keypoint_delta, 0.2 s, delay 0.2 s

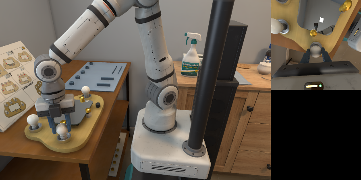R -256 411 500, 0 100 -1, 96 0 27, 38. Base. Camera 1261, 0 46 89, 100 0 0

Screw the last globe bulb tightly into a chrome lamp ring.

R498500500521501550482500455 B500500500
